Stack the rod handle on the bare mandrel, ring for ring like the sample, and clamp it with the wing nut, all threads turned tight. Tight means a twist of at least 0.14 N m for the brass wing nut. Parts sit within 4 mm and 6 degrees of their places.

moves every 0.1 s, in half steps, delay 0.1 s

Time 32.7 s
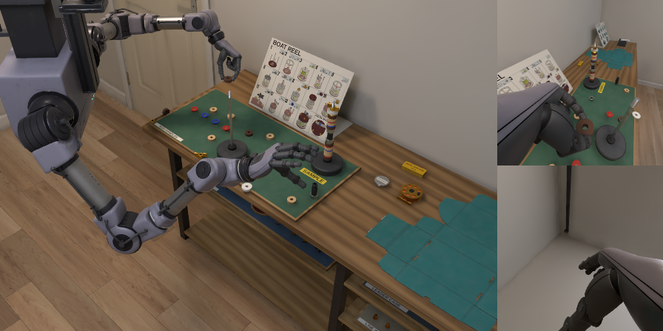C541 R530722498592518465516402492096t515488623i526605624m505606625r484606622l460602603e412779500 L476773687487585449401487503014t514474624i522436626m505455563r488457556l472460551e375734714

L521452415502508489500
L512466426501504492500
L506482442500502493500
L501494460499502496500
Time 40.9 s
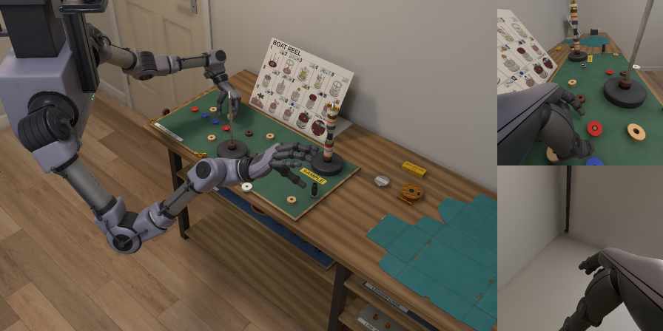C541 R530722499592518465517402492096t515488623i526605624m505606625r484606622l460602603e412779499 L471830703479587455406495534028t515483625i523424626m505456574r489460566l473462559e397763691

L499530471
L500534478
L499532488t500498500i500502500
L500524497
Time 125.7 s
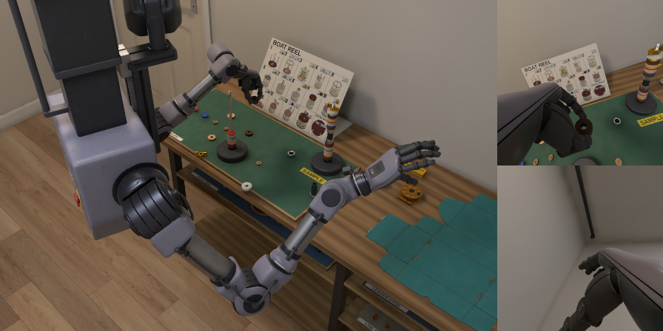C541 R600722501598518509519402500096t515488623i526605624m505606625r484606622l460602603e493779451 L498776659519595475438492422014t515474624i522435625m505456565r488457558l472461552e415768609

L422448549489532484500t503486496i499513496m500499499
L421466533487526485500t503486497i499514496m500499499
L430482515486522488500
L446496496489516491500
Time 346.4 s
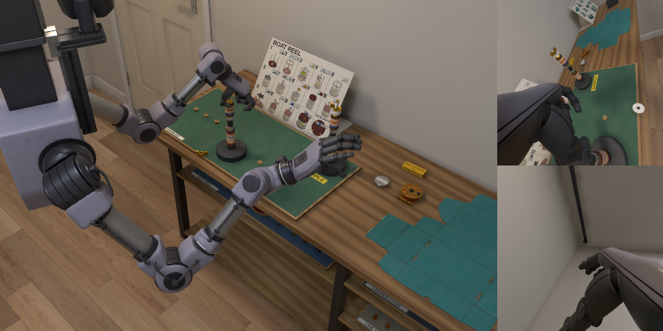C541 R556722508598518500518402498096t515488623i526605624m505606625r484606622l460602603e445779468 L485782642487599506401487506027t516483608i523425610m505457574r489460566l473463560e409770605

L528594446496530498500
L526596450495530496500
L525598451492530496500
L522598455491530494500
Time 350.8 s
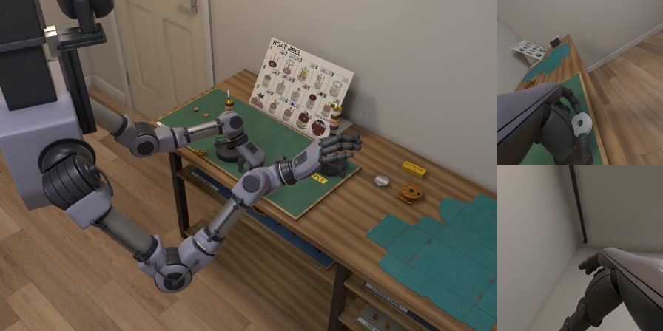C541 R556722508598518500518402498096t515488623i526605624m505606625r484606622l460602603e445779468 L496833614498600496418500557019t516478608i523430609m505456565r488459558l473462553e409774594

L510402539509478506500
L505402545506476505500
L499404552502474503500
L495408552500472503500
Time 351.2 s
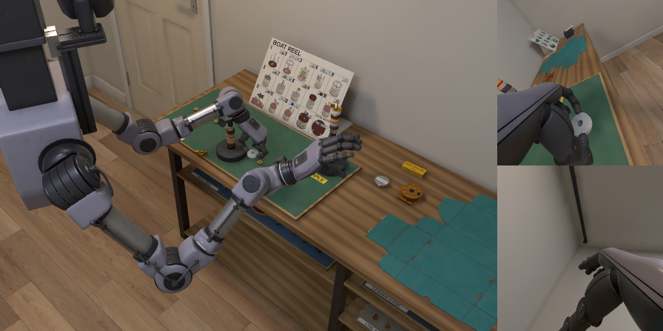C541 R556722508598518500518402498096t515488623i526605624m505606625r484606622l460602603e445779468 L498812623494600501410495543020t516478608i523430609m505455564r488458557l472461552e411772596

L493408553500472503500
L492408555500472503500
L488408557498470501500
L483412560499470498500
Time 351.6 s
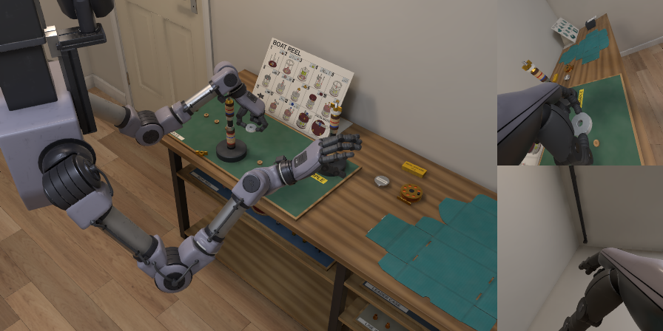C541 R556722508598518500518402498096t515488623i526605624m505606625r484606622l460602603e445779468 L496792635493600499403493523020t516478608i523430609m505455564r488458557l472461552e412769602

L480414563499470498500
L479420564499470498500
L473424570498470497500
L467432574498470497500
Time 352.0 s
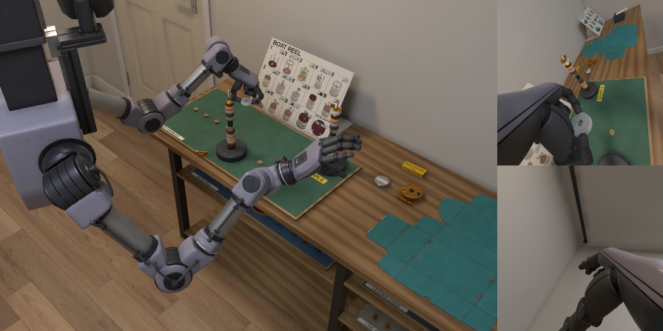C541 R556722508598518500518402498096t515488623i526605624m505606625r484606622l460602603e445779468 L492774649495600496400495500020t516478608i523430609m505455564r488458557l472461552e412764612

L459448577498470494500
L455466575498472494500
L450492562499476496500
L452510546500480497500
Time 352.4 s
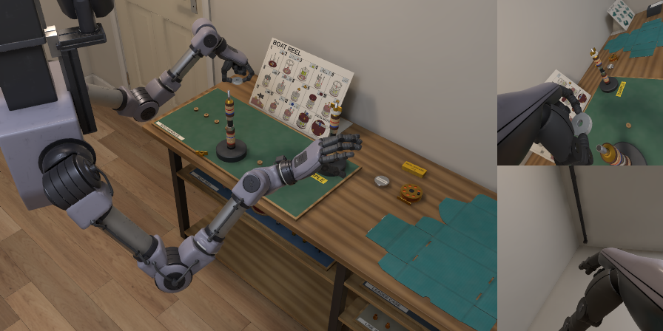C541 R556722508598518500518402498096t515488623i526605624m505606625r484606622l460602603e446779468 L483764665500600494402499479020t516478608i523430609m505455564r488458557l472461552e406760624

L460522523500486500500
L472524505500492500500
L487516492
L498510487
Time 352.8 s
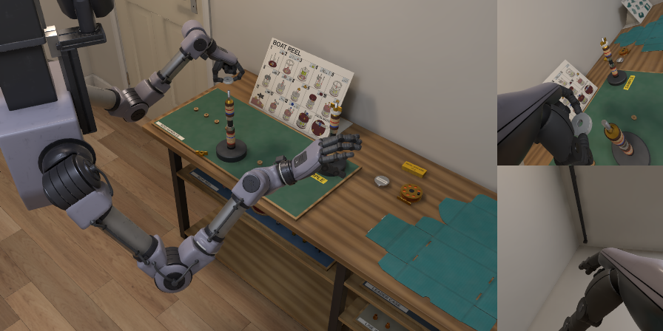C541 R556722508598518500518402498096t515488623i526605624m505606625r484606622l460602603e446779468 L476768669502600494405500470020t516478608i523430609m505455564r488458557l472461552e396764628

hold
hold
hold
L501500492
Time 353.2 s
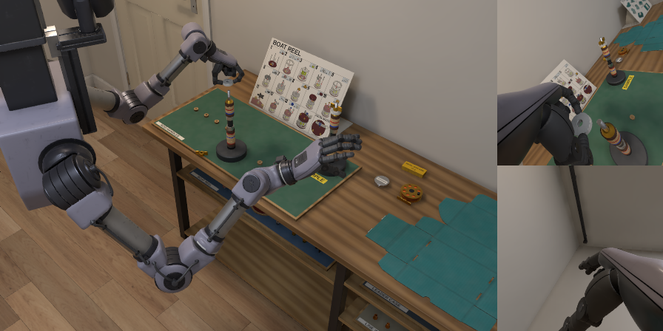C541 R556722508598518500518402498096t515488623i526605624m505606625r484606622l460602603e445779468 L476769667502600494404500470020t516478608i523430609m505455564r488458557l472461552e395765627

L503502483
L503504476
L502504474
L503504476499500498500
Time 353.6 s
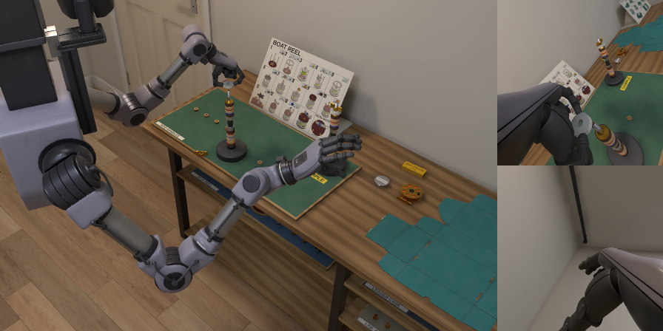C541 R556722508598518500518402498096t515488623i526605624m505606625r484606622l460602603e445779468 L476769664502600495404500470020t516478608i523430609m505455564r488458557l472461552e396767625

L502504482
L500506490
L500506497
L502506499
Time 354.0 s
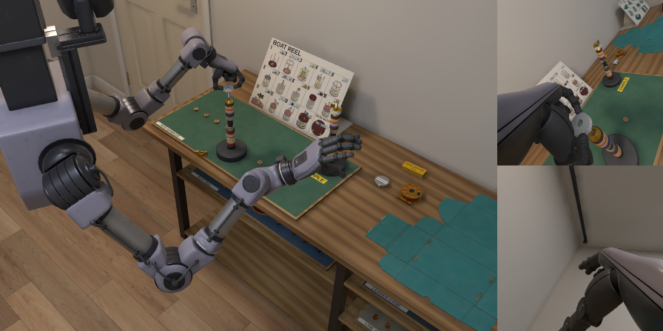C541 R556722508598518500518402498096t515488623i526605624m505606625r484606622l460602603e445779468 L476770660502600494405500470020t516478608i523430609m505455564r488458557l472461552e396769623

L500506500
L500508500
L500508500
L500510500
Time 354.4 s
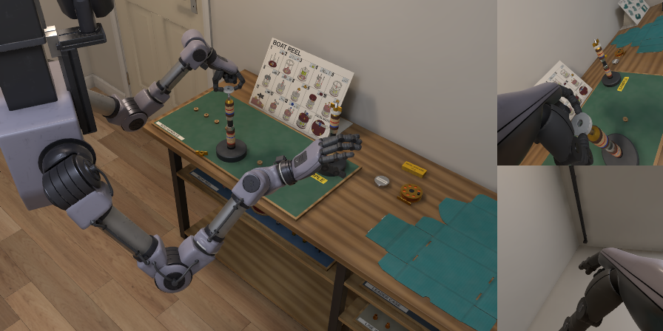C541 R556722508598518500518402498096t515488623i526605624m505606625r484606622l460602603e445779468 L476772660502600494404500470020t516478608i523430609m505455564r488458557l472461552e395769623

L500514500
L500522500
L500528500
L500528500
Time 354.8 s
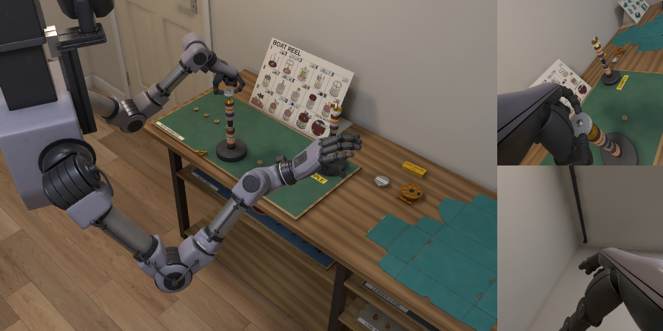C541 R556722508598518500518402498096t515488623i526605624m505606625r484606622l460602603e445779468 L477776660502600494404500470020t516478608i523430609m505455564r488458557l472461552e394771622

L500524500
L500518500
L500512500
L500506500
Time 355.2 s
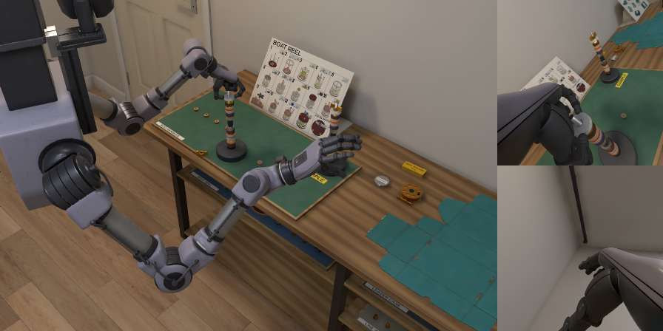C541 R556722508598518500518402498096t515488623i526605624m505606625r484606622l460602603e445779468 L476780660502600494404500470020t516478608i523430609m505455564r488458557l472461552e393772621

L500504500
hold
hold
hold
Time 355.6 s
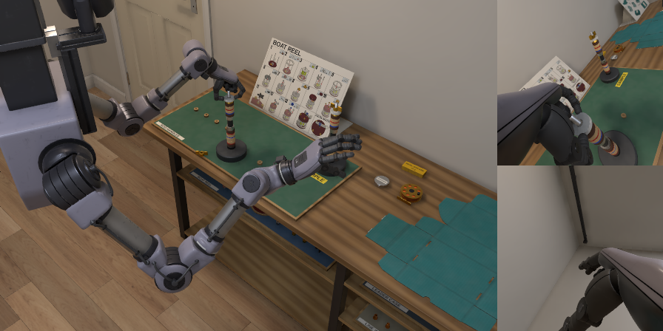C541 R556722508598518500518402498096t515488623i526605624m505606625r484606622l460602603e445779468 L476781660502600494404500470020t516478608i523430609m505455564r488458557l472461552e392773620

Lt500497501i500503501
Lt500502508i500496510m500500502r500500501
Lt500511514i502481516m500501505r500500503l500500501
Lt499526514i502471513m500501507r500501505l500501504
Lt500529507i502476505m500501507r500502507l501502505
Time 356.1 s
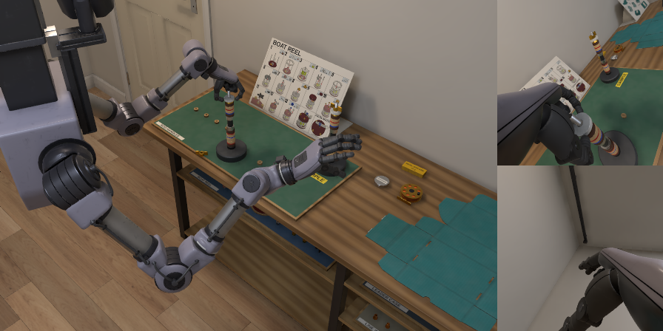C541 R556722508598518500518402498096t515488623i526605624m505606625r484606622l460602603e445779468 L476781660502600494404500470027t516482617i523422621m505456566r488458558l472461552e392773620

Lt500521500m500500505r500501505l500502506
Li500494498r500500504l500500504
Lt500504499
Lr500500501
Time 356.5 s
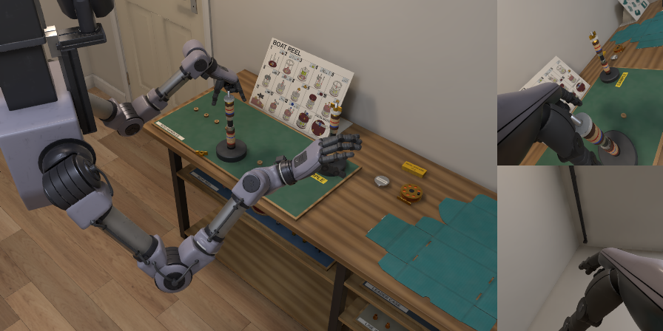C541 R556722508598518500518402498096t515488623i526605624m505606625r484606622l460602603e445779468 L476781660502600494404500470068t515511623i525399626m505457574r489460565l473463559e392773620

hold
hold
L499500513t500497501i500502500
L498498526t500493501i499506500
L495490545t500490501i499508500
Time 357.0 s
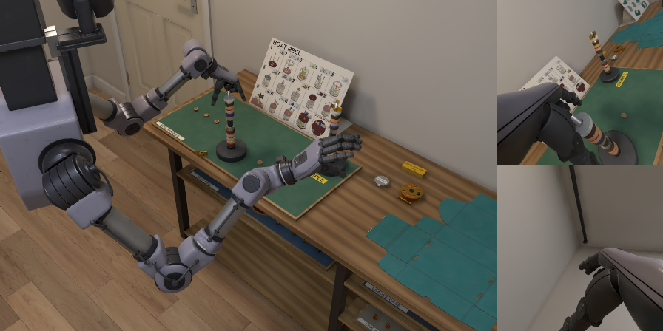C541 R556722508598518500518402498096t515488623i526605624m505606625r484606622l460602603e445779468 L476781661502600494404500470069t515512623i525399626m505457574r489460566l473462559e392772621

L491486557500498500500t500490501i499507499
L486494554500490500500t500490500i499507499
L480508538500482500500t500490500i499508500
L473524521501474502500t500489500i499510500
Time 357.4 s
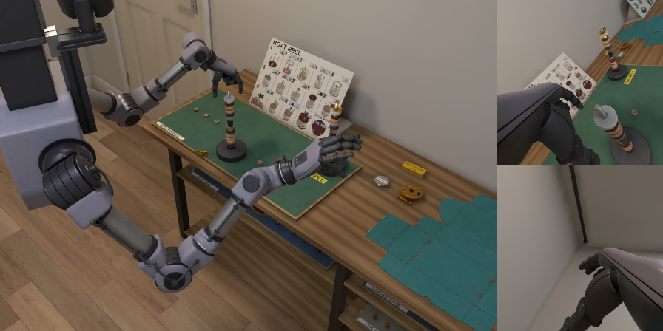C541 R556722508598518500518402498096t515488623i526605624m505606625r484606622l460602603e446779468 L475779672502600494405500468051t515499625i524410626m505457574r489460566l473462559e391768628

L471534511500468503500t500489500i499510500
L468544500500464503500t500489500i499511500
L467550494500462503500t500491500i499510500
L468550486500462503500t500492500i500505500
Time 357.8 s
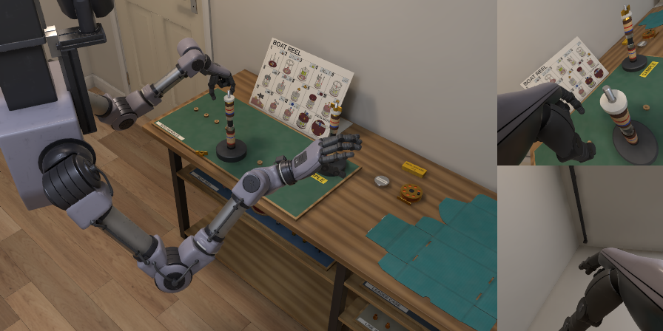C541 R556722508598518500518402498096t515488623i526605624m505606625r484606622l460602603e445779468 L469786675502600494415499447031t515486625i523423626m505457574r489460566l473462559e385772626

L466552482501462502500t500502500i500503500
L466552480501462502500t500497499i499508498m500500499r500500498l500500499
L465554478500462500500t500499500i500501500m500500501r500501500l500501500
L467554477500462500500t500498500i500501500m500500501
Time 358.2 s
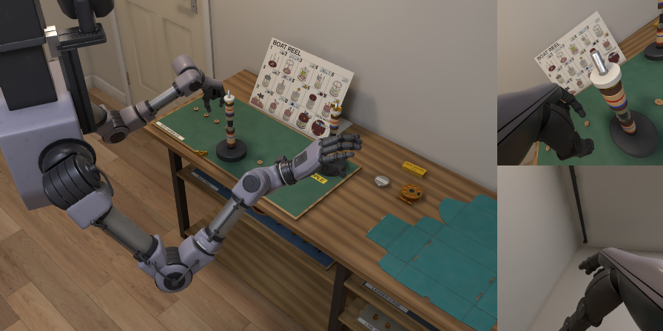C541 R556722508598518500518402498096t515488623i526605624m505606625r484606622l460602603e446779468 L462796672503600495431498427023t515481625i523429626m505457574r489460566l473462559e379780617

L463556475500462500500t500495499i500503499m500500499r500500499l500500499
L464554474502462499500t500498500i500498500m500500499r500499500l500499500
L463556472502462499500m500500501
L463556472500464497500m500500501r500500501l500500501
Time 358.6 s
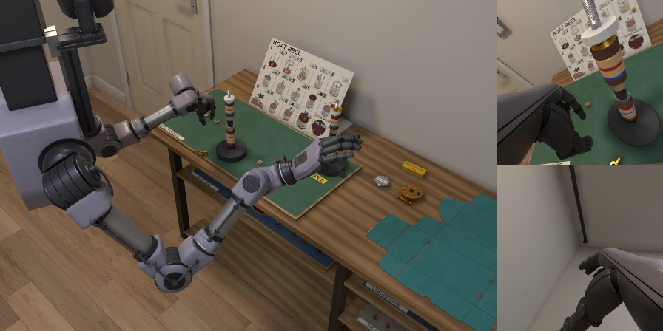C541 R556722508598518500518402498096t515488623i526605624m505606625r484606622l460602603e446779468 L453809666505600496458498409016t515477624i522433625m505457573r489460565l473462559e373787607

L462558470500462497500t500501500
L462554470502464499500
L467552470503466498500
L471544476503472498500
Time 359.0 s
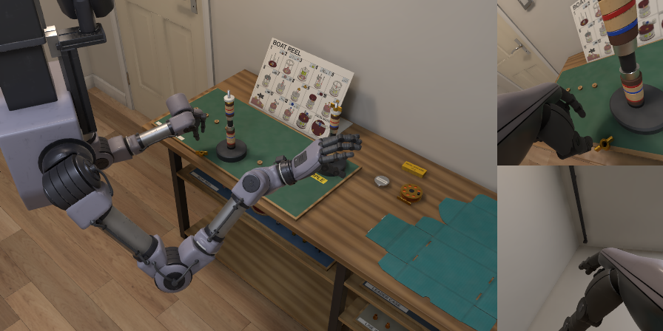C541 R556722508598518500518402498096t515488623i526605624m505606625r484606622l460602603e445779468 L445821660508600499484500401020t515478624i523429625m505457574r489460566l473462560e369791596

L477534482502478499500
L485522489500484500500
L493514493500490500500
L495506496
